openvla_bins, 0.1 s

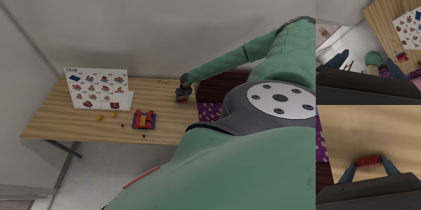R 187 -45 1029, -1 58 81, -96 23 -17, 73. L -676 -64 332, 0 58 82, 78 -51 37, 110. Head -39 54. Camera 1552, 0 -58 -82

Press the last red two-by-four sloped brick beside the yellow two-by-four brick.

128 128 128 128 128 128 170 128 128 128 128 128 128 255 128 128
